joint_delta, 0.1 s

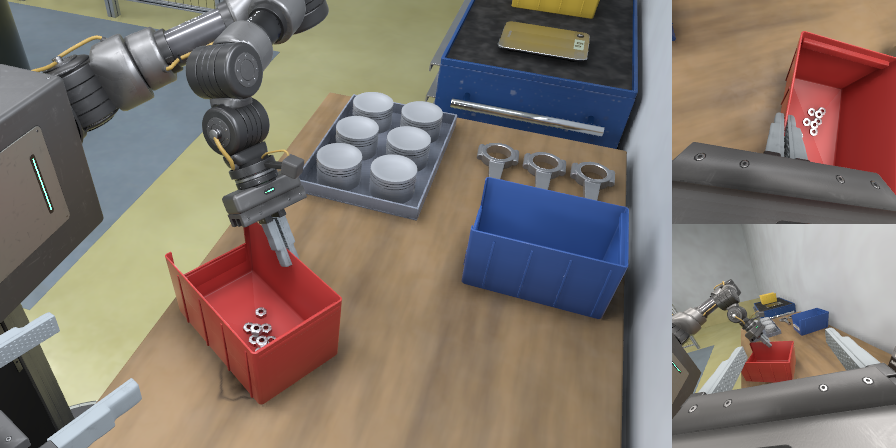R joints 52 51 3 128 -63 22 -83, 453 -215 1230, 32 94 -7, 95 -32 6, 110. L joints 114 40 -97 141 -70 -14 -19, 471 169 1012, 48 -29 -83, -51 -86 0, 3. Torso joints 671. Camera 759 -448 1671, -25 71 -66, 94 34 2

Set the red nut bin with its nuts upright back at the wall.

L500500499501498498500497
